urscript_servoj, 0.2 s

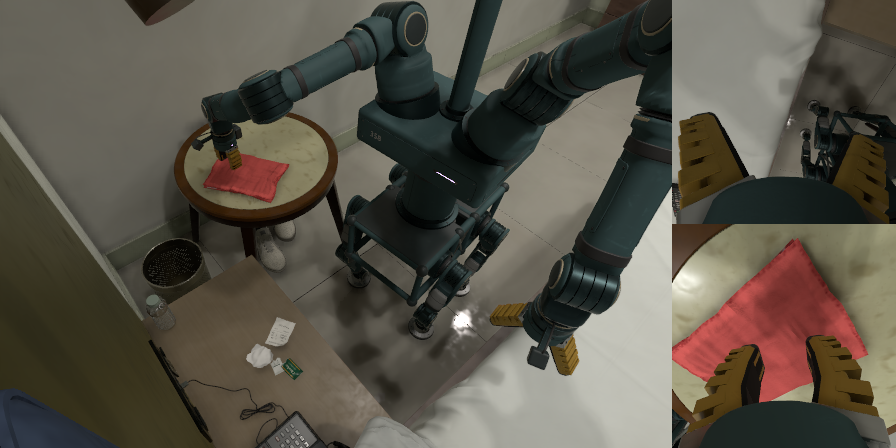R joints 8 93 -78 94 -81 -58 75, 380 -535 572, 0 0 -100, 1 -100 0, 42. L joints 19 29 -19 115 -17 27 -20, 420 430 781, 0 0 -100, 0 -100 0, 87. Torso joints 9. Camera 877 382 1455, -47 -43 -77, -69 72 2
servoj([0.1383, 1.6289, -1.3577, 1.6366, -1.4096, -1.0188, 1.3137]) # right
rq_move(132) # right
servoj([0.3306, 0.5050, -0.3263, 2.0116, -0.2962, 0.4633, -0.3490]) # left
rq_move(1) # left
set_torso([0.009])

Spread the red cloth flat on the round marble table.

servoj([0.0926, 1.6166, -1.3268, 1.6964, -1.3980, -0.9925, 1.4507]) # right
rq_move(136) # right
